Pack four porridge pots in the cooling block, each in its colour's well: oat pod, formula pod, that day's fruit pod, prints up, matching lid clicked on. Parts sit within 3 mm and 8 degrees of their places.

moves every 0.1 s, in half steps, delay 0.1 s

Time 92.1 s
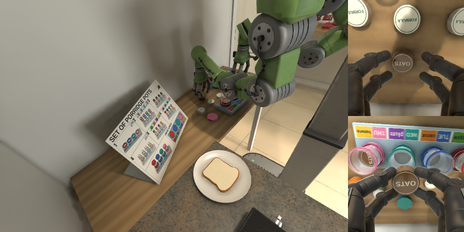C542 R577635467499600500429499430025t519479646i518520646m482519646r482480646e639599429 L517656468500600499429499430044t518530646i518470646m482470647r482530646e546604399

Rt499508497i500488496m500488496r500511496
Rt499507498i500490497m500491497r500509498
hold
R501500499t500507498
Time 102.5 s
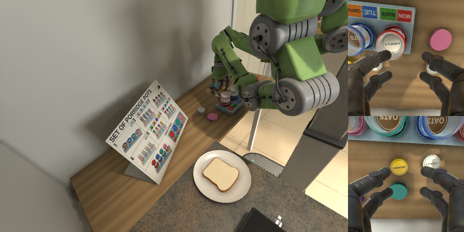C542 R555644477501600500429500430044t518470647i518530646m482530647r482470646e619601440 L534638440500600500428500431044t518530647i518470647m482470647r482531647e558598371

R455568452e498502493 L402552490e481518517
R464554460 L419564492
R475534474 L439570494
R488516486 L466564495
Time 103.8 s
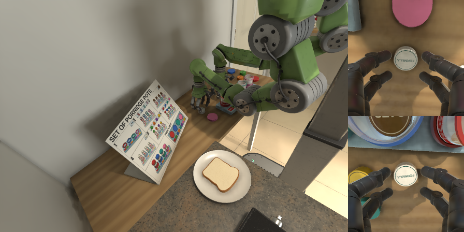C542 R545658468500600500429500430044t518470647i518530646m482530647r482470646e617603439 L511658438500600500429500430044t518530647i518470647m482470647r482530647e554607374

R501528499t500506500i500492500m500495500r500505500 L503528500t500494500i500505500m500506500r500494500
R501520499i500496500m500495500 L500520500t500494500i500505500
R501512499t500506500i500496500m500495500r500505500 L501514499t500494500i500505500m500506500r500494500
R501506499t500504500i500496500m500495500r500504500 L501506499i500505500m500505500r500495500
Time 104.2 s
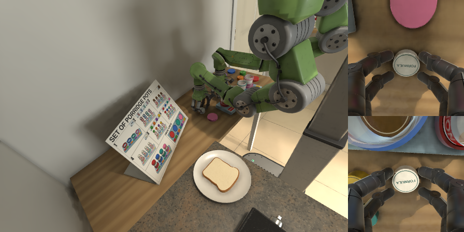C542 R545664467500600500429500430033t518476647i518525646m482526647r482474646e617605439 L511664438500600500428500431034t518524647i518475647m482475647r482525647e554608374

R501502499m500495500r500504500 L503502497t500496499i500505499m500505499r500495499
Rt500503499m500496499 Lt500493497i500510497m500510497r500490497
Rt500507498i500492498m500491497r500508498 L501500499t500489496i500515495m500515495r500485495
R501498499t500511496i500487495m500485495r500514495 Lt500491497i500512496m500513496r500487496
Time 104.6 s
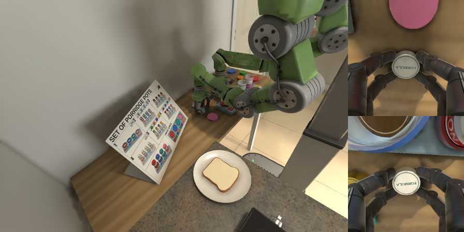C542 R545664467500600500429500430028t518479647i518522646m482522647r482478646e617606439 L512664438500600500428500431026t518521646i518479646m482479646r482521646e554609374

R501486499m500486495 L501488499r500489496
R503466500t500509497i500490496m500488496r500510496 L503472500
R507438501t500507498i500491498r500509497 L508446500i500510497m500511497r500490497
R516414498 L518426504t500493498m500511496
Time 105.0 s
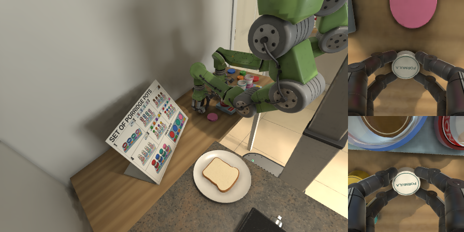C542 R545660468500600500429500430023t519481646i518520645m482521646r482480646e617603439 L512661438500600500428500431025t518520646i518479646m482479646r482520646e554607374

R530402498m500489497r500510497 L537418510
R547404498i500492497m500490497r500509497 L557422516r500491497
R569422497t499505498i500493497m500491497r500508497e542478485 L573432520m500510497
R588444495i500494498m500492498r500507498e557498477 L581444522i500509497
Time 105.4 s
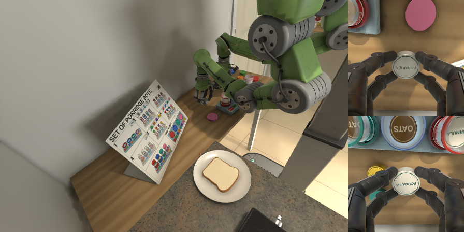C542 R553640467499600500429499430023t519481646i518520646m482521646r482480646e623596437 L520645440500600500428500431025t518520646i518479646m482479646r482520646e556600374

R602472495r500506498e569508469 L587456525
R603494496i500493498m500491497r500508498e571508463 L587468525
R583510497t500507497i500492497m500489496r500509497e557510466 L568486518
R556512496t500507498i500491497r500510497e538510475 L544500512e503500503
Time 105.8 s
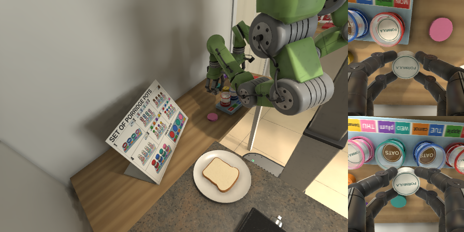C542 R573635467499600500429499430023t519481646i518520646m482521646r482479646e637599430 L538636446499600500428500431025t518520646i518479646m482479646r482520646e558597375

R528508497m500488496e519502485 L521504507
R510504498t499508497i500489497m500487496r500512496e507496496
Re500496500
Rt499508497i501490497m501488496
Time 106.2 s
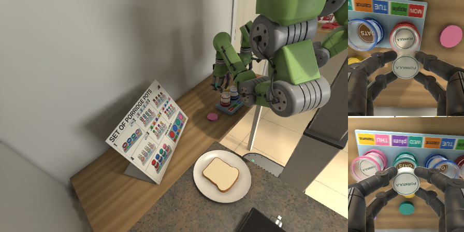C542 R578637467500600500429500430023t519481646i518520645m482521646r482480646e640599428 L542637447500600500428500431025t518520646i518479646m482479646r482520646e558597375

Ri501491497r501511497
hold
R503504497
R503514497500502500500
R501520499t500504499i500495499m500494499r500505499
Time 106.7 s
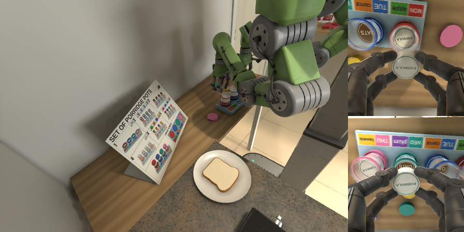C542 R578638466500600500429500430023t519481646i518520645m482521646r482480646e640600428 L542637447500600500428500431025t518520646i518479646m482479646r482520646e558597375

R501522499t500499500i500499500m500499500r500501500
R501516499i500501500m500501500r500499500
R501510499t500498500i500502500m500501500r500499500
Rt500498500i500502500m500502500r500498500
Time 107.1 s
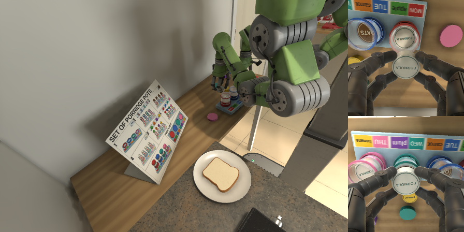C542 R578642466500600500428500431026t519479646i518521646m482522646r482478646e640603428 L542637447500600500428500431025t518520646i518479646m482479646r482520646e558597375

Rt500497500i500503500m500503500r500497500
Rt499492500i500508500m500508500r500491500
Ri500508500r500490500
R500494500i500505500m500504500r500489501
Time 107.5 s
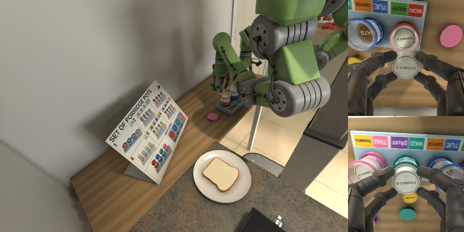C542 R578642466500600500428500431037t519473646i518526646m482527646r482474646e641603428 L542637447500600500428500431025t518520646i518479646m482479646r482520646e558597375

R500480500r500497501
R499470513 L506498500
R494468533r500503500 L516498501
R489478558r500502500 L531500508
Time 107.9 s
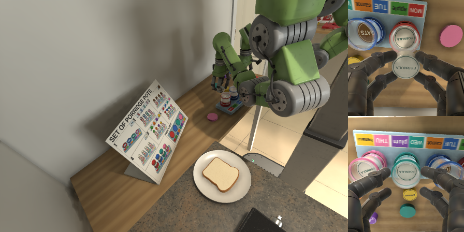C542 R578638469500600500428500431043t518470646i518530646m482530646r482468647e638599429 L542637447500600500428500431025t518520646i518479646m482479646r482520646e558597375

R485496582 L551500516
R481514598 L568500521
R480526602 L578498525
R481532601 L571500524
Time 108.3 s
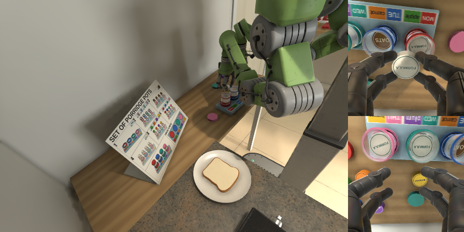C542 R574638486500600499428500431043t518470646i518530646m482530646r482470646e626599438 L554637451500600500428500431025t518520646i518479646m482479646r482520646e560598379

R482536599 L551500516
R482540597 L530498506
R481542595 L513498501
R482544594
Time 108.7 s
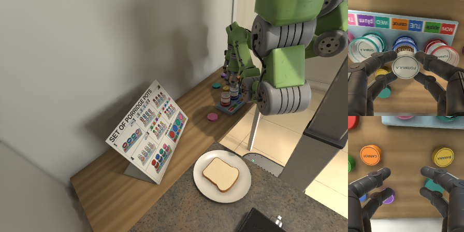C542 R570647507501600498428499431043t518470646i518530646m482530646r482470646e616603452 L563637454500600500428500431025t518520646i518479646m482479646r482520646e561599381

R482546594
R485540580 L500498497
R489530558
R492516534
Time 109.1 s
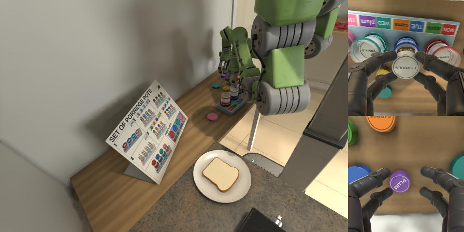C542 R567656525501600498428499431043t518470646i518530646m482530646r482470646e610604464 L563637454500600500428500431025t518520646i518479646m482479646r482520646e561599381

R496506513
hold
hold
hold
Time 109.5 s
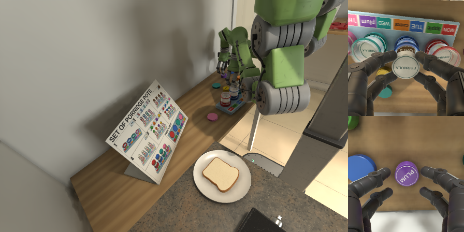C542 R566657528500600499428500431043t518470646i518530646m482530646r482470646e609604466 L563637454500600500428500431025t518520646i518479646m482479646r482520646e561599381

hold
hold
L499500499
R500498497
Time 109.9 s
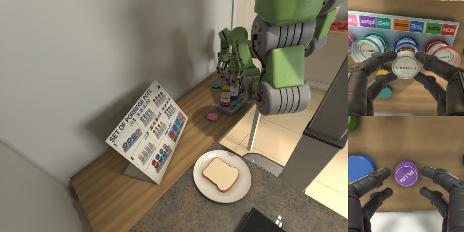C542 R566657529500600500428500431043t518470646i518530646m482530646r482470646e609604465 L563637454500600500428500431025t518520646i518479646m482479646r482520646e561599381

hold
hold
R500514497 L501508496
R498526496501500501500t500502500i500498500m500498500r500503500 L501518496t500495499i501507498m501507498r501493498
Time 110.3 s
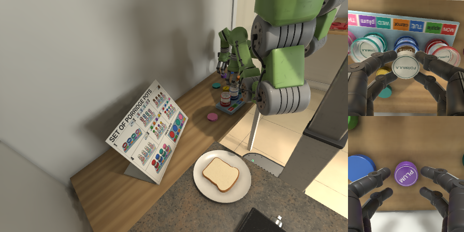C542 R566658528500600500428500431043t518470646i518530646m482530646r482470646e609604465 L563638454500600500428500431025t518520646i518479646m482479646r482520646e561599381

R498528496t500508500i500493500m500496500r500505500 L500522497500498500500t500498499i500502499m500502499r500498499e500508494
R500520497t500506500i500495500m500496500 L499520499t500501500i500499500m500499500r500501500
R501512499m500496500r500505500 L500514497t500501500i500499500m500499500r500501500
R501506499t500504500i500496500m500496500r500505500 Lt500502500i500498500m500498500r500502500
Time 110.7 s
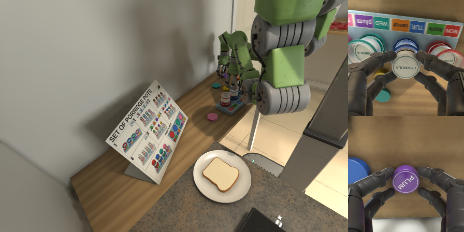C542 R566663528500600500428500431032t518476646i518525646m482526646r482475646e610606465 L563642454500600500429500430028t519522646i518478646m482478646r482522646e561601380

Rm500496500r500505500 Lt500502500i500497500m500498500r500502500
R500500497m500496500 Lt500506500i500494500m500494500r500506500
Rt500502499i500496499m500496499r500505499 Lt500507500i500491501m500494500r500507500
R500498497t500506498i500491497m500491497r500509497 L500498497i500491501m500495500
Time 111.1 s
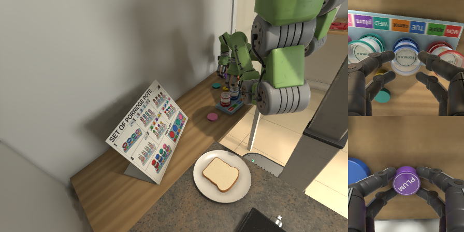C542 R566664528500600500428500431028t518479646i518523646m482523646r482478647e610607465 L563642454500600500429500430039t519527647i518473646m482473646r482527646e561601380

R500486497t500507498i500489497m500490497r500511496 L496488499i500497500m500497500
R501468493i500490497 L487476496t500502500i500499500m500497500r500503500
R505446474 L460468490500498500500t500507500i500494500m500492500r500508500
R510432452 L435470485500496500500t500508500i500493500m500492500r500508500
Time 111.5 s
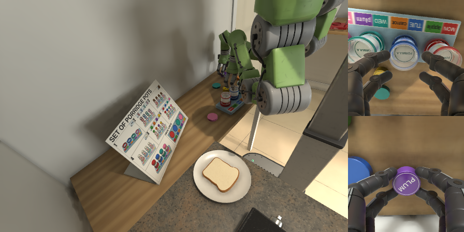C542 R566658526499600500428500431025t518480646i518521646m482521646r482480646e610605463 L559638454500600500429500430048t519532647i518468646m482469646r482532646e560599380

R513428429t500507498i500489497m500490497r500511497 L412478479500494500500
R516436413t500508497i500487496m500488496r500513496 L399490475500492500500
R518446403t500509496i500486495m500486495r500514495 L395500471500490500500
R519454402t500509497m500487496 L395504468499490501500
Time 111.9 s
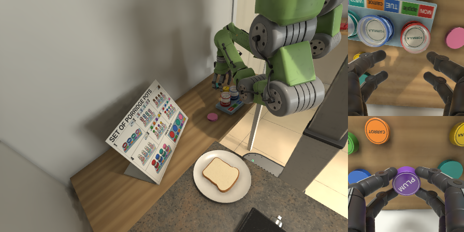C542 R569645510499600501428500431024t518481646i518521646m482521645r482480646e617603451 L539635449501600500433501426060t519538646i518462646m482463646r482538646e557596378

R518460401t500508497 L399506464499492501500
R519466399m500487496 L400508460499490501500
R522470396 L403512454497490500500
R522474393 L405512448497490500500
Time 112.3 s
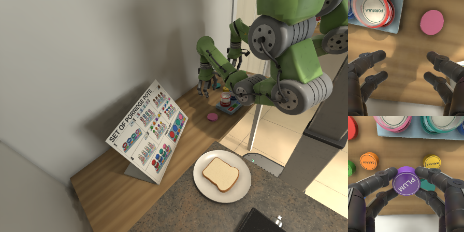C542 R573637489499600501428500431024t519481646i518521645m482521645r482480646e627600438 L518637441502600499438501421060t519538646i518462646m482463646r482538646e553596377

R520482395e557482449 L408512443497488500500
R519490399 L411510437499488499500
R517504422 L418510430499488499500
R512514450 L423508424497488500500
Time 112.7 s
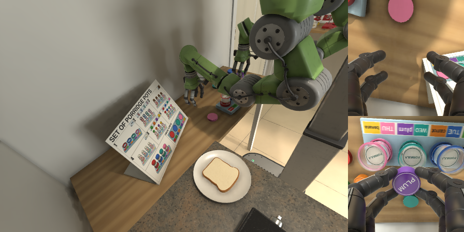C542 R577635469499600501428500431024t519481646i518521645m482521645r482480646e638599429 L499640428505600499445501417060t519538646i518462646m482463646r482538646e549595376

R507512476 L430506420496488499500
Rt500505498i500491497m500492498r500509497 L434504415496488499500
L439504411497488500500e484506488
L446502412499488501500e486508486
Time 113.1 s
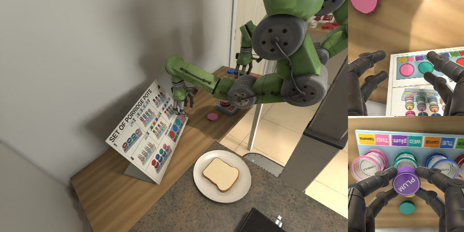C542 R578636467499600500428500431025t519480646i518521646m482521646r482480646e640600428 L485641410507600497453501412060t519538646i518462646m482463646r482538646e546595373

L462500427499492501500e491502489
L478498448499494501500e494498492
L489498473e497500497
hold
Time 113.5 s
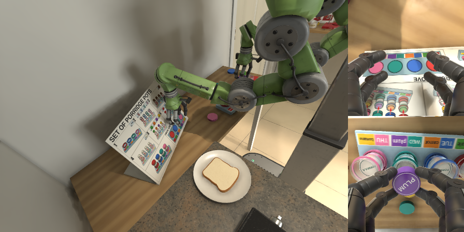C542 R578636466500600500428500431025t519480645i518521646m482521646r482480646e640600428 L479641398507600498457501410060t519538646i518462646m482463646r482538646e544595371

hold
L503500500
hold
R501498499
hold
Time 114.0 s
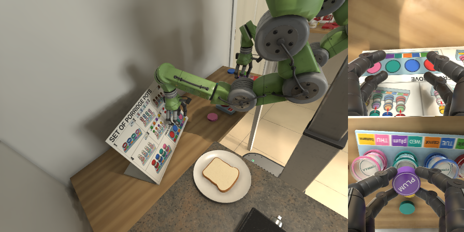C542 R578636467500600500428500431025t519480645i518521646m482521646r482480646e640600428 L479641398506600497457500410060t519538646i518462646m482463646r482538646e544596371

L504498498
hold
L503498500
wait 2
R501508499
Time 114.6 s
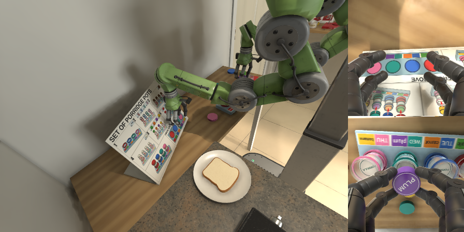C542 R578636467500600500428500431025t519480645i518521646m482521646r482480646e640600428 L479641398506600497457500410060t519538646i518462646m482463646r482538646e545596371

R504520498t499504499i501493498m501494498r501507498
R504526498500498500500t500501500i500498500m500498500r500502500
R503526500t500499500i500501500m500501500r500499500
R501516499500500500500t500499500i500501500m500501500r500499500
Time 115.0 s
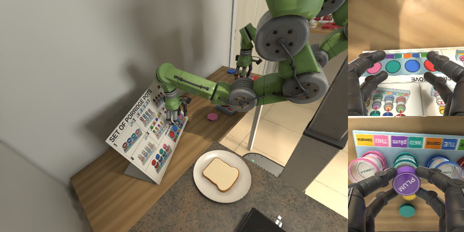C542 R578640466500600500429500430026t519480646i518522646m482522646r482479646e640603428 L479641398506600497457500410060t519538646i518462646m482463646r482538646e545596371

R501506499t500498500i500502500m500502500r500498500
R501502499t500498500i500502500m500502500r500498500
Rt500494500i500506500m500506500r500493500
Rt500494500i500506500r500491500
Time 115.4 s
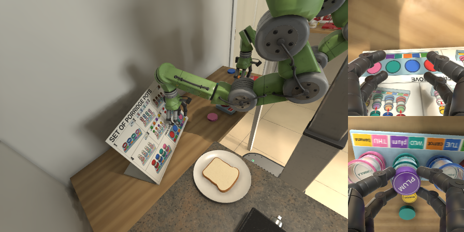C542 R578642466500600500428500430031t519477646i518524646m482524646r482478646e640604428 L479641398506600497457500410060t519538646i518462646m482463646r482538646e545596371

R503498500t500494500m500505500r500490501
R501490501r500491501
R497478503r500497501
R486470512r500501500
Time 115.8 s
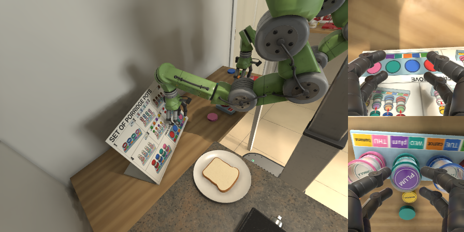C542 R578641467500600500428500430043t519470646i518530646m482529646r482468646e640603428 L479641399506600497457500410060t519538646i518462646m482463646r482538646e545596371

R474472525
R456492541r500502500
R443516551e440502540
R440538554e443504540
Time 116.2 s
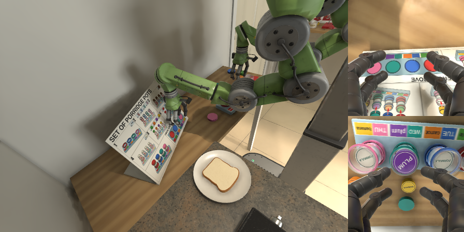C542 R571638473500600500428500430044t519470646i518530646m482530646r482469646e630600435 L479641398506600497457500410060t519538646i518462646m482463646r482538646e545596371

R445554549e450514535 Le500498500
R457566536
R474570525
R488558513
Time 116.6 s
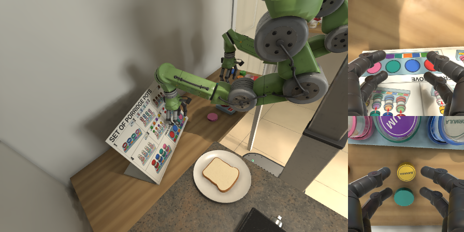C542 R560650482501600499428500430044t519470646i518530646m482530646r482470646e621605440 L479641399506600497457500410060t519538646i518462646m482463646r482538646e545595371

R497542503
R501522499
hold
hold
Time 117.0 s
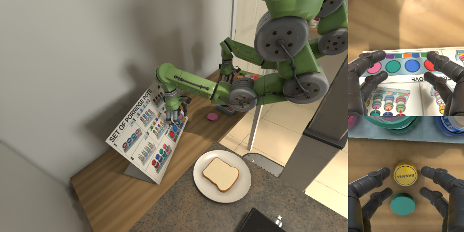C542 R559657483500600500428500430044t519470646i518530646m482530646r482470646e621608440 L479641398506600497457500410060t519538646i518462646m482463646r482538646e545595371

hold
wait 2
R504500498
R506500500
hold
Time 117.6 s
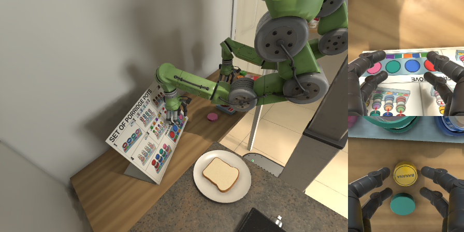C542 R559657483500600500428500430044t519470646i518530646m482530646r482470646e622608440 L479641398506600497457500410060t519538646i518462646m482463646r482538646e545595371

hold
hold
R501514499
R501526499t500502500i500498500m500498500r500503500
